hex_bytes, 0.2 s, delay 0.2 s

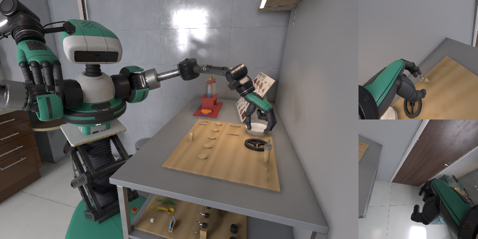R -302 120 481, 4 100 -4, 68 -6 -73, 17, tips 17 24 106, 17 70 108, 6 43 74, -10 40 66, -21 39 59. L 297 295 701, 0 100 0, -87 0 50, 44, tips 15 -17 124, 24 -76 126, 6 -76 126, -10 -40 66, -21 -39 60. Base. Camera 447, 0 35 94, 100 0 0

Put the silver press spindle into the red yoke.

800800800800800800D218008008008008008008008008008008008008008008007CC78F82A7FA80A7828AD800800800800800800800800800800800800800800800800800800
